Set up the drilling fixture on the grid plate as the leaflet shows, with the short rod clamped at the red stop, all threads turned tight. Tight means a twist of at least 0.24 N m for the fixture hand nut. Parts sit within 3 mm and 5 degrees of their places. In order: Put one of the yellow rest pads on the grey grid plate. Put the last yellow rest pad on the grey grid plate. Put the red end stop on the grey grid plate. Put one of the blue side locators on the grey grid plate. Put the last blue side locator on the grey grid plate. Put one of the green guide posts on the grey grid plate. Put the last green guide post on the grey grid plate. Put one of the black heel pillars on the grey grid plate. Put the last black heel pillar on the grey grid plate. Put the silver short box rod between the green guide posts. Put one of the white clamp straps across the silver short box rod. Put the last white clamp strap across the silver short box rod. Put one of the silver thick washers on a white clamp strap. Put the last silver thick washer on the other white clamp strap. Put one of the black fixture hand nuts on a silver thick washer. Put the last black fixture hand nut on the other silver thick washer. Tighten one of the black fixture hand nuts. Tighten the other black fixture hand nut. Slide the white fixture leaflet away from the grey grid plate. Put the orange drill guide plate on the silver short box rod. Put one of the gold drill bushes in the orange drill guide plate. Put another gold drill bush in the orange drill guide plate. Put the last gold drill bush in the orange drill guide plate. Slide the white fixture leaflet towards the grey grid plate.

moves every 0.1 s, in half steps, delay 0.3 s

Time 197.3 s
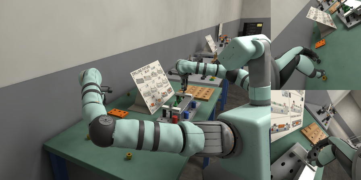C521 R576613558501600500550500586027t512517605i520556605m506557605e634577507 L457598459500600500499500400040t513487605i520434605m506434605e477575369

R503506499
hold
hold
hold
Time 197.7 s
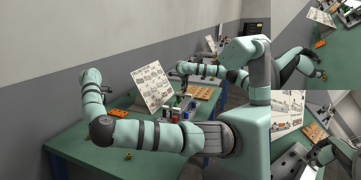C521 R577616557500600500550500586027t514518604i520556605m506557605e634578507 L457598459500600500499500400040t513487605i520434605m506434605e477575369

Rt501510499i499496499m500495499 L493514521500498500500t500506500i500494500m500495500
R503496499t500501500i500500501m500500501 L482534543500494500500t500509500i500491500m500491500
R503496499t500499500i500501500m500501500 L474546559500484500500
Rt500499500i500502500m500502500 L470554566499474502500
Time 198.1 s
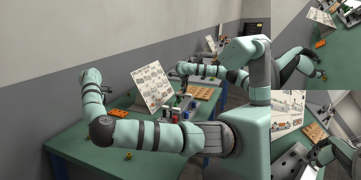C521 R577616557500600500550500587027t514517604i520556605m506557605e634578507 L456599460500600500499500400040t513487605i520434605m506434605e477575369

R504496497t500499499i500502499m500502499 L469556567501474503500
R505490498t500498500i500503500m500503500 L468558569501476503500
R508470497t500492500i500510500m500509500 L468560569501476503500
R516450495500498500500t499490500i500511500m500510500 L469560567501476503500
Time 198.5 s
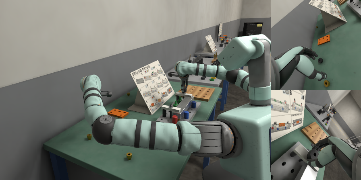C521 R576616558500600500550500586032t514515605i520558606m506559605e634578507 L450610473501600499513499401057t513495605i520426605m506425605e476581381

R540442489499488502500t499493500 L472558562501476503500
R563444488499476502500t500499500 L478556556501480503500
R573446486499472502500t500503500 L485546542503486504500
R573452486500474500500t500503500 L492536525
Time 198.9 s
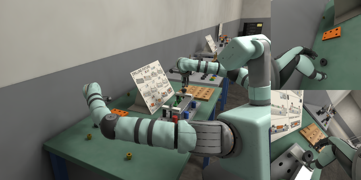C521 R579609557500600500548500587049t513507604i521568606m506568605e636575507 L442624488501600499530499405058t513496605i520425605m506425605e478588398

R557470487500480500500 L497520510501496503500
R537490490498488499500
R519498494498494499500
hold
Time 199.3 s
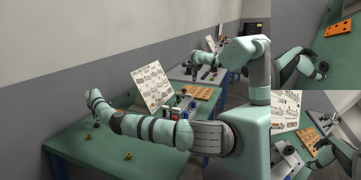C521 R594598555499600501530499595049t513508604i521570605m506570605e655571508 L439634497501600500538500407058t513496605i520425605m506425605e484593411

hold
hold
L502496496
hold
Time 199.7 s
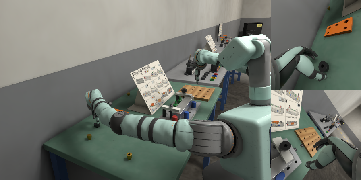C521 R597598554500600500526500596049t513508604i521570605m506570605e661571508 L438635497500600500538500408058t513496605i520425605m506425605e485593412

L504502497t500495500i500506500m500505500
L505516496
L505524496m500505500
L504524497t500496500i500505500m500505500
L504520497t500496500i500505500m500505500
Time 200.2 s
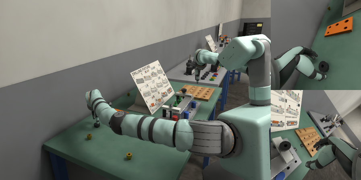C521 R597598554500600500527500596049t513508604i521570605m506570605e661571508 L438635497500600500538500408058t513496605i520425605m506425605e485593412

L505512496t500496500i500505500m500505500
L505506496t500496500i500505500m500505500
Lt499496500i500505500m500505500
Lt499496500i500505500m500505500
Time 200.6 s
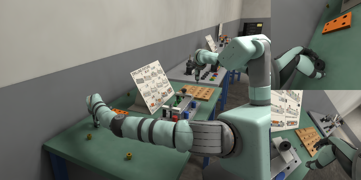C521 R597598554500600500527500596049t513508604i521570605m506570605e661571508 L438641497500600500538500408045t513490605i520433605m506432605e485596412

Lt500496500i500505500m500505500
Lt500495500i500505500m500505500
Lt500499500i500505500m500505500
Lt500496499i500501499m500502499
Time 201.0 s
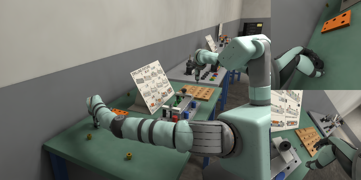C521 R597598554500600500527500596049t513508604i521570605m506570605e661571508 L439642497500600500538500408033t513485605i520439605m506439605e485597412

Lt501488498i499504499m499504498
Lt502480495i499506498m499506497
Lt502480495i499508498m499508497
L504494497t501480495i499510498m500510497
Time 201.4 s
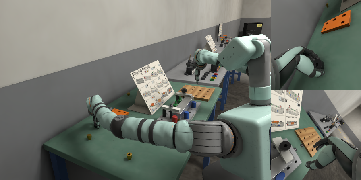C521 R597598554500600500527500596049t513508604i521570605m506570605e661571508 L439642497500600500538500408029t512485605i520443605m506442606e485597412

L504490497t501482495
L511480497
L525468500t501481495
L549460501500494500500
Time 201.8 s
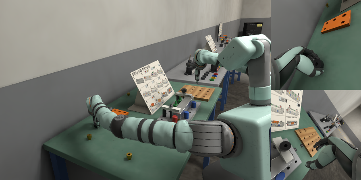C521 R597598554500600500527500596049t513508604i521570605m506570605e661571508 L439642497500600500538500408026t513481604i521443605m505442605e485597412

L578460502500486500500e483474468
R504498497 L597464503500480500500
L604466504501480498500
L605466507501482498500
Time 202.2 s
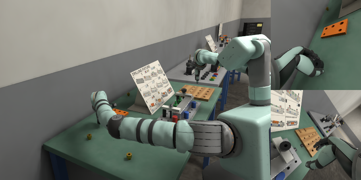C521 R597598554500600500527500596049t513508604i521570605m506570605e661571508 L446636497500600500542500409026t513482604i521443605m505442605e483594408

L605468507498482499500
L605470507498482499500
L603468506499484497500
L603468506501484498500
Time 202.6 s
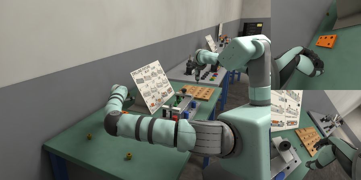C521 R597598554500600500527500596049t513508604i521570605m506570605e661571508 L466630498499600501553501415026t513482604i521443605m505442605e480588403

L605468507500484500500
L604468509498484499500
L605468507498482499500
L605468507498482499500e544462559
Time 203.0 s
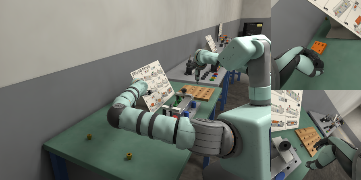C521 R597599554500600500527500596049t513508604i521570605m506570605e661571508 L491624500500600501565501424026t513482604i521443605m505442605e483584409

L603468506500484500500e552456561
L603470506500484500500e557460559
L603470506498482499500
L599474504498480499500
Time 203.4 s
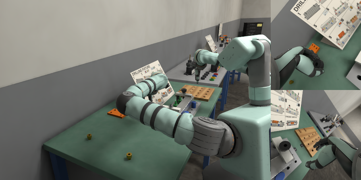C521 R597599554500600500527500596049t513508604i521570605m506570605e661571508 L514617502500600500575500433026t513482604i521443605m505442605e490576421

L595478504500480500500
L580486503501486498500
L555498502501492498500
L531504501500496500500
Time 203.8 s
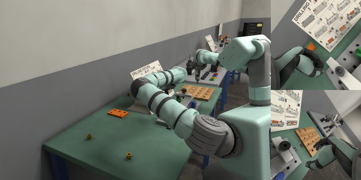C521 R597599554500600500527500596049t513508604i521570605m506570605e661571508 L536612504499600500583500445026t513482604i521443605m505442605e504566433

hold
hold
hold
L500496496
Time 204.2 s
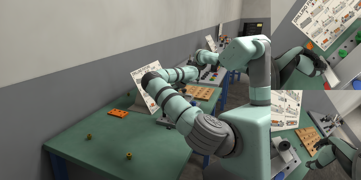C521 R597599554500600500527500596049t513508604i521570605m506570605e661571508 L547612505499600500586500450026t513482604i521443605m505442605e515562439

hold
hold
L498498495
hold
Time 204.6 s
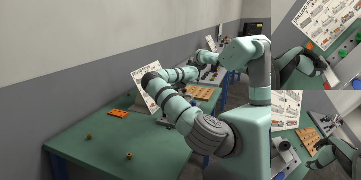C521 R597599554500600500527500596049t513508604i521570605m506570605e661571508 L547612505500600500586500450026t513482604i521443605m505442605e515562439

hold
L499496497
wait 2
L498500499
L497504501
L500506500
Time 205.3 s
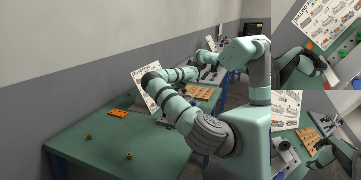C521 R597599554500600500527500596049t513508604i521570605m506570605e661571508 L547612505500600500586500450026t513482604i521443605m505442605e515562439

L501506498
L499508497
L500510496
L500506496
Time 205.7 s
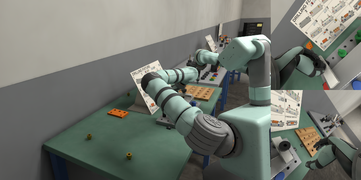C521 R597599554500600500527500596049t513508604i521570605m506570605e661571508 L546614506500600500586500450026t513482604i521443605m505442605e515563439

Lt500482495i498510497
hold
hold
R488500498500490500500
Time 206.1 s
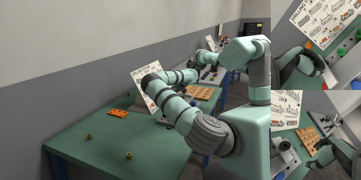C521 R597599554500600500527500596049t513508604i521570605m506570605e661571508 L546616506499600500586500450026t513481604i521443605m505442605e515564440

R478504500500480500500
R480504499500472500500
R488502498500466500500
R490500497502464501500
R490500497502462501500
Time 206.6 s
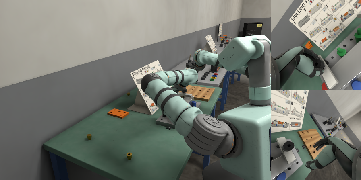C521 R594600554500600500516500599049t513508604i521570605m506570605e660573509 L546616506499600500586500450026t512482604i520443605m505442605e515564440

R489502499500462500500
R489502499500464500500
R488502498499464502500
R488502498499462502500
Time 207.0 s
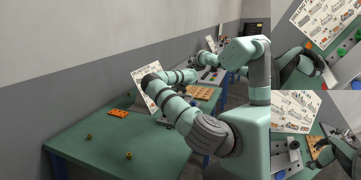C521 R592601555500600500492500600049t513508604i521570605m506570605e663578509 L546616506499600500586500450026t512481604i520443605m505442605e515564440

R485504499500462500500
R485504499500464500500
R483504498500464500500
R483504498502464501500
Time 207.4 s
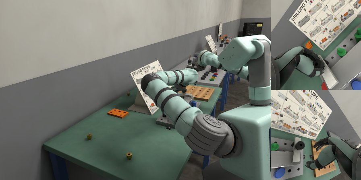C521 R589602555500600499460500592049t513508604i521570605m506570605e665582509 L546616506499600500586500450026t512481604i520443605m505441605e515564440

R483504498502464501500
R482506500500462500500
R484506501500462500500
R485504499500464500500
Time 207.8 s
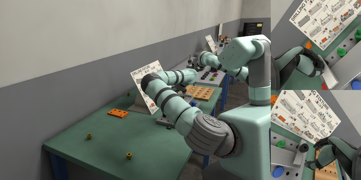C521 R585604556500600500437500577049t513508604i521570605m506570605e664586509 L546616506499600500586500450026t512481604i520443605m505441605e515564440

R486504497500464500500
R488504498500462500500
R488506498502462501500
R486510497502464501500
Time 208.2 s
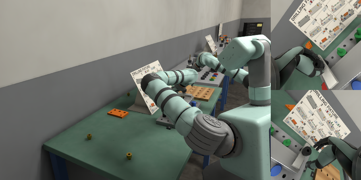C521 R582606557500600499417501556049t513508604i521570605m506570605e661589510 L546616506499600500586500450026t512481604i520443605m505441605e515564440

R485514499500466500500
R485518499500468500500
R490528497500480500500
R497536496
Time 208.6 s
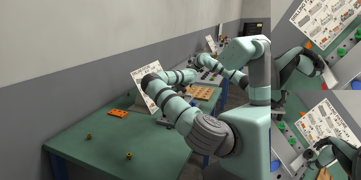C521 R579608557500600500406500533049t513508604i521570605m506570605e656591510 L546616506499600500586501450026t512481604i520443605m505441605e515564440

R502522496
R502504496
hold
R500496496500498500500
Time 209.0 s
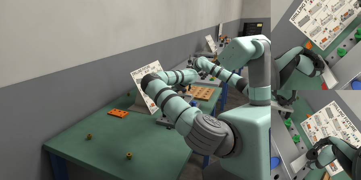C521 R577616557500600499402500518049t513508604i521570605m506570605e652595510 L546616506499600500586500450026t512481604i520443605m505441605e515564440

hold
hold
hold
hold
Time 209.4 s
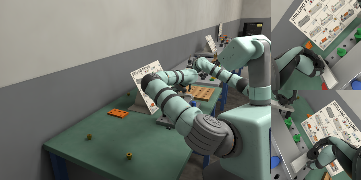C521 R577616557500600499402500517049t513508604i521570605m506570605e652595510 L546616506499600500586500450026t512481604i520443605m505441605e515564440

R500494496
hold
hold
R500496496 Lt502482496i498511497m500511496
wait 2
R500496496502504501500t500506500i499494500m500494500 L501496494501502498500t502479494i498512496m500512495
R500496496502506501500t500512500i499489500m500489500 L501496494501506498500t502478494
R500496496500508500500t500512500i500488500m500488500 L501496494500510500500i498513496
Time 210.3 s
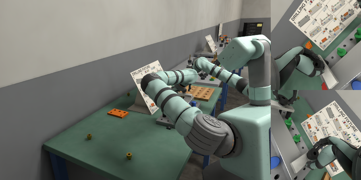C521 R577616557500600499402500518049t513508604i521570605m506570605e652595510 L546616506499600500586500450026t513482605i520443605m506442605e515564440

R500496496500514500500t500511500m500490500 L501496494500514500500
R500496496500522500500t500504499i500498499m500498499 L501496494500520500500e479524493
R501496494500532500500t501512497i499494498m499495498 L501496494500534500500
R501496494501556498500t503521493i498490497m499491496 L501496494501564498500
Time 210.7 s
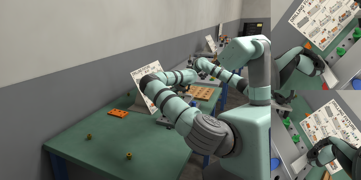C521 R577616557500600500403500523030t513518605i520560606m506560606e653596510 L546616505500600500583500445026t514481605i520443605m506442605e514564439

R500496496501578498500e509494500 L501496494501590498500
R498494495502588501500t503522493i498487497m500488496 L499496493500604500500
R498494495502590501500t503521494 L499496493500606500500
R500494496500590500500 L498496495503606499500t500479494m499513495
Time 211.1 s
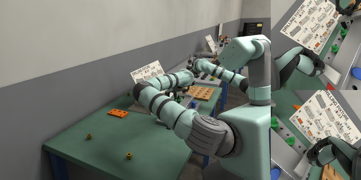C521 R577616557501600500416501555027t512520604i520560605m505559605e656595510 L547616505500600500558500418026t514481605i520443605m506441605e506571436

R500496496500590500500m500490497 L498496495503606499500
R500496496500590500500 L497496496501606498500
R500496496500590500500 L497496496500606500500
R499496497501590498500 L497496496501606498500e533532531
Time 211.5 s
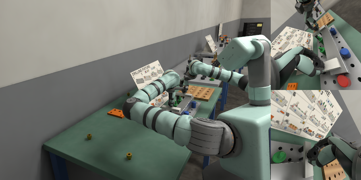C521 R577616557500600500470500595027t512520604i520559605m505559605e654591510 L547616505500600499481499402026t513481605i520443605m506441605e495586428

R499496497499590497500 L496496498501606498500
R500496496499590497500t504523493 L498496499501606498500
R500496496501584498500e405458466 L498496499503600499500
R500494496501552498500 L499496497502562501500
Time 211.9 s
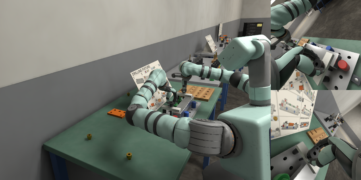C521 R577616557499600500537500593027t512519604i520558605m506558605e640585509 L547616505500600499416499445026t513481605i520443605m506441605e498594430

R500494496500518500500
L500496500500504500500t498479493
R500494496500500500500
hold
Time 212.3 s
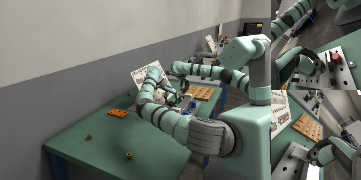C521 R577616557500600500577500564027t511519604i520559605m505558605e624577504 L547616505500600500400500500026t514481605i520443605m506442605e509592439

Rt505517495i499491498m500492497 Lt498483496i499510497m499509497
R502496496500496500500t502506499i500497499m500497499 L499496497500496500500t499494499i500503499m500503499
R502496496498490499500t500499500i500501500m500501500e504494502 L499496497500490500500t500501500i500499500m500499500
R500494496497484501500t500499500 L498496499502482501500t500501500i499498500
R500496496497470501500t500499500i500502500m500502500 L498496499500470500500t500502500i499498500m500498500
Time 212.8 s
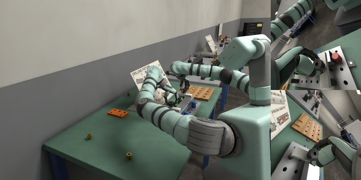C521 R577616557500600501577500564027t511519604i520559605m505559605e623577504 L547616505500600500400500501026t514481604i520443605m506442605e510592440

R502498496497434501500t500498500i500502500m500502500 L499496497499436502500t500502500i499498500m500498500
R502498496500400500500t500495500i500506500m500506500 L499496497499402502500t500505500i500495500m500495500
R500496496500388500500i500506500m500506500 L499496497501386498500i500493500m500494500
R502496496499384502500t501497500i500504500m500504500 L500496496503384499500t499503500i500495500e461484462
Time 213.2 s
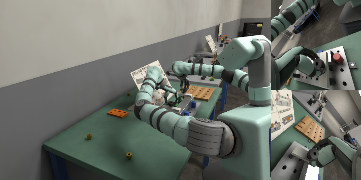C521 R577616557500600500570500571031t512517604i520561605m505560606e628576505 L546616505500600500401500490030t514483605i520440605m506440605e506593437

R502496496499382502500i500501500 L502498496501384498500i500498500m500498500
R504496497499384502500 L504498497501384498500
R503498499499384502500 L504498497500384500500
R502498501499384502500 L501496498500384500500m499501500
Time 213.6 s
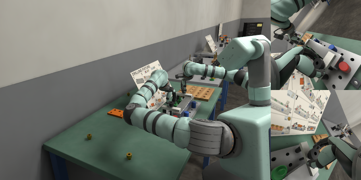C521 R576616557501600500493500600042t512513604i520567605m505567606e649584510 L546616505499600499442499419041t513488605i520433606m506433606e495592427

R502498501499384502500 L500496500502384501500
R500498500497384501500 L501496498501386503500
R499498497499394502500 L499496497499394502500
R497496496499406502500 L500496496499404502500
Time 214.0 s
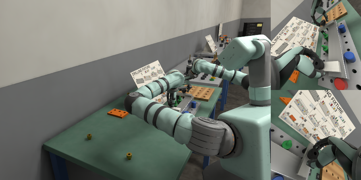C521 R577616556501600500425501566042t512512604i520566605m505567606e658591510 L547616505501600499515499401042t513488605i520433606m506433606e498579430

R498496495500428500500 L500494496499426502500
R497496492500464500500 L498492495499464502500
hold
hold
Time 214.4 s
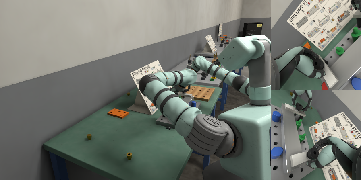C521 R577616557500600500402500480042t512512604i520566605m505567606e643590509 L547616505501600500588499452042t513488605i520433606m505434606e515563439

L502498496500500500500
L501498498
hold
R501496494
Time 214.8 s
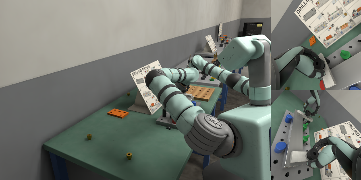C521 R576616557499600499407499464042t512512604i520566605m505567606e636587508 L546616505500600500594500467042t513488605i520433606m505434606e520560441

R502496492 L497498496
hold
hold
hold
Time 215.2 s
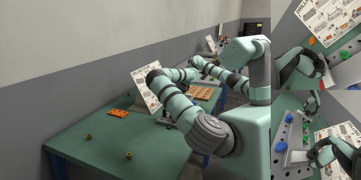C521 R577616557500600499406500465042t512512604i520566605m505567606e636587508 L547616505500600500594500467042t513488605i520433606m505434606e520560441

R501498494502502501500t500505500i500495500m500494500 L499498497500502500500t500495500i500505500m500505500
R501496494503504499500t500511500i500489500m500489500 L499496497500506500500t500489500i500511500m500511500
R501496494501508498500t501504500i500498500m500498500 L502496496500510500500t500496500i500502500m500502500
R498496495500514500500t501510498i499496499m500496498 L500496496500514500500t501489498i499505499m500505498
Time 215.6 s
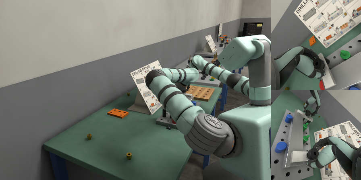C521 R577616557500600500406500465042t512512604i520566605m505567606e637587508 L546616505500600500594500467042t513488605i520433606m505434606e520560441

R500496496500522500500t502517496i499493498m500493497 L500496496502520501500t501484496i499507498m500508497e477526497
R501496494500534500500t502522493i499490497m500491496 L499496497502534501500
R500496496500566500500t502520494 L499498497500568500500t500485496i499509498m500510497
R500496496500600500500i498490498m499490497 L499498497499600497500t501483495i499509498m500510497
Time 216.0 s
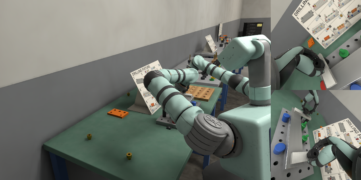C521 R577616557501600500404501474030t512519604i520561605m505561605e640589509 L546616505500600500591500458029t513481604i520439605m505439605e518561440

R500496496501614503500t503521494i498489498m499489497 L499496497501612498500t502481495i499510498m500511497
R500496496501614503500 L499496497503616499500t502479493i499511497m500512496
R500496496499614502500 L499496497500616500500t502478493i499511497
R500496496500616500500 L499496497500616500500
